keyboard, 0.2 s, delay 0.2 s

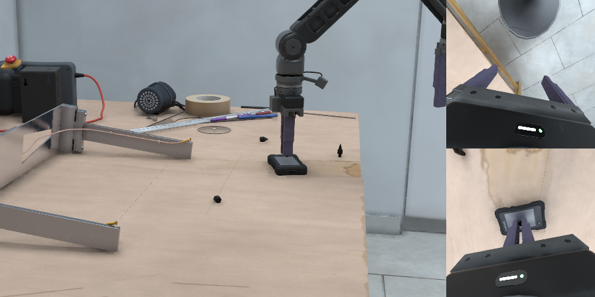R 166 470 1794, 0 100 1, 17 1 -99, 9. L 440 256 1303, 0 100 0, 58 0 -81, 110. Camera 518, 0 25 97, 100 -1 0

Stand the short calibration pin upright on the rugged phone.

R> f7 x8
